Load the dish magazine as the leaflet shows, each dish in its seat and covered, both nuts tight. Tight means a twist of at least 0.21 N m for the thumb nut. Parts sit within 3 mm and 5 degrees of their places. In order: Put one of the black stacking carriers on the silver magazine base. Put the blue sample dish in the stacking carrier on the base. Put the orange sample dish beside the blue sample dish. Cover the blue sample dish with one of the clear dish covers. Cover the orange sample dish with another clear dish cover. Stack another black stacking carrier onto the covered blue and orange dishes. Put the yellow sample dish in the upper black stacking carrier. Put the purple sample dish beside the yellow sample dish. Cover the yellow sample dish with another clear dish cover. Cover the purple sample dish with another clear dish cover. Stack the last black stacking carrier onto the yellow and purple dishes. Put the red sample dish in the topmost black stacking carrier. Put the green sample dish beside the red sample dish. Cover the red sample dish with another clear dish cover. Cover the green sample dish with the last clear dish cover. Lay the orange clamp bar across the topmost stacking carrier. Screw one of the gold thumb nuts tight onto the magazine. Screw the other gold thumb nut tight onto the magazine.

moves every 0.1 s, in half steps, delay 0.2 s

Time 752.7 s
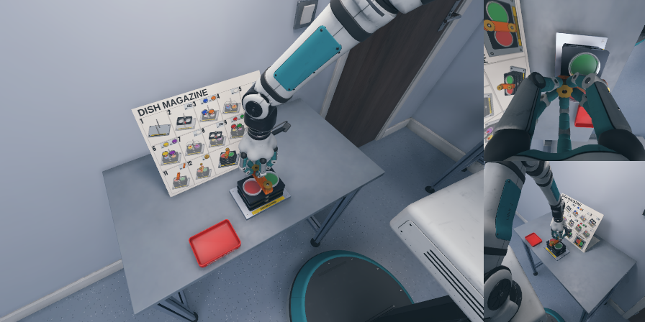C551 R512643356500600500456500410022t500481646i518494647m511515646r489515646l483494646e570502323

R504498498500604502500
R504498498500604502500
R502498498498604500500
R502498498498604500500
R502498498500604500500
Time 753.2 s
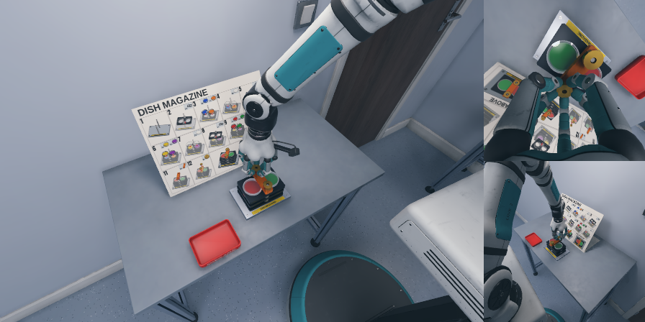C551 R513643356500600500401500488022t500482646i518494647m511515646r488516646l483494646e570502323

R502498498500604500500
R502498498500604500500
R502498498500604502500
R502498498500604502500
R502496498500604500500
